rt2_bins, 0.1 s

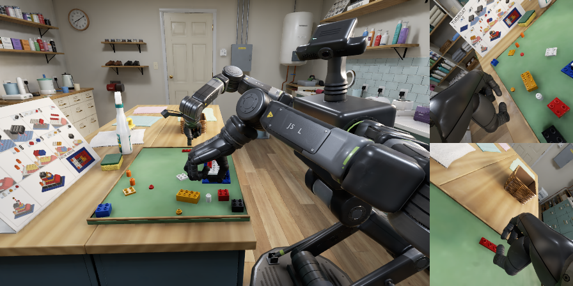R 524 -256 46, 0 -5 -100, -1 -100 5, 4, tips 17 33 106, 18 61 107, 7 43 74, -10 40 66, -21 39 59. L 485 190 114, 6 -2 -100, -97 24 -6, 6, tips 17 -32 107, 18 -62 108, 6 -44 74, -9 -40 66, -21 -39 59. Base. Camera 513 646 392, -11 -93 -35, -99 11 1

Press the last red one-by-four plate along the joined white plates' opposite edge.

0 128 128 126 128 128 128 247 128 128 128 128 128 128 128 128 128 127 128 127 128 128 128 128 128 128 128 128 128 239 128 128 128 128 128 128 128 128 128 128 128 128 128 128 128 128 128 128
